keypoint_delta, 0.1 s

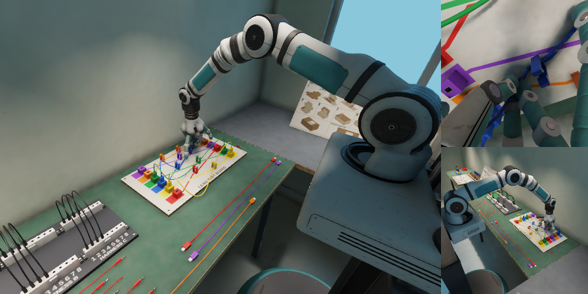R -85 563 895, 7 99 9, -82 0 57, 0, tips 0 -6 148, 89 -29 145, 6 4 150, -6 3 150, -89 -29 145. Base. Camera 1367, 4 54 84, 100 -7 0

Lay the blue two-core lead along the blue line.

R500503495510500499497500508t500517489i500500501m488486491r513487490l499500500
